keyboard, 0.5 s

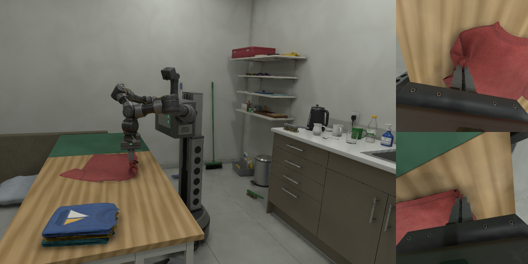R -443 554 1830, 7 100 1, 98 -7 18, 4. L -375 510 1490, 1 100 0, -97 1 -24, 4. Base. Camera 592, 1 21 98, 100 -4 0

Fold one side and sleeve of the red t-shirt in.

R> a13 f1 s2 i1 l5 L> a47 f17 s8 e11 l4
